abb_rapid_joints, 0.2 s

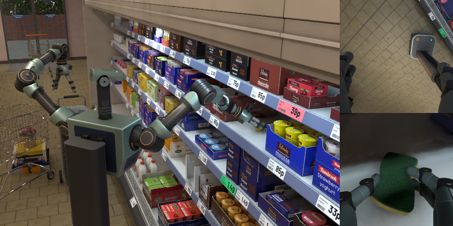R joints -32 146 88 -108 52 13, 618 -619 1375, 41 -77 -50, -86 -50 6, 40, tips 0 -32 146, 12 24 147, -12 27 148. L joints 19 132 90 -48 109 -90, 324 498 1521, 0 0 -100, 0 -100 0, 126, tips 0 75 145, 12 -74 147, -12 -74 147. Torso joints 872. Camera -1235 -992 2062, 85 43 -32, 45 -89 0
T_ROB_R: MoveAbsJ [-32.0,145.8,88.1,-107.9,51.7,12.9], vmax, fine, tool0;
T_ROB_R: g_MoveTo 40.3;
T_ROB_R: Set_thumb [0.0,-31.8,145.9];
T_ROB_R: Set_index [11.5,24.0,147.3];
T_ROB_R: Set_middle [-11.5,27.3,148.0];
T_ROB_L: MoveAbsJ [18.8,132.3,90.0,-47.7,108.8,-90.0], vmax, fine, tool0;
T_ROB_L: g_MoveTo 126.1;
T_ROB_L: Set_thumb [0.0,75.2,145.4];
T_ROB_L: Set_index [11.5,-74.1,146.5];
T_ROB_L: Set_middle [-11.5,-74.1,146.5];
Set_torso [872.2];

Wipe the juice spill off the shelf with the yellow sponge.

T_ROB_R: MoveAbsJ [-32.0,145.8,88.1,-107.8,51.6,12.9], vmax, fine, tool0;
T_ROB_R: g_MoveTo 86.2;
T_ROB_R: Set_thumb [0.0,-54.8,145.9];
T_ROB_R: Set_index [11.5,54.0,147.3];
T_ROB_R: Set_middle [-11.5,53.2,147.0];
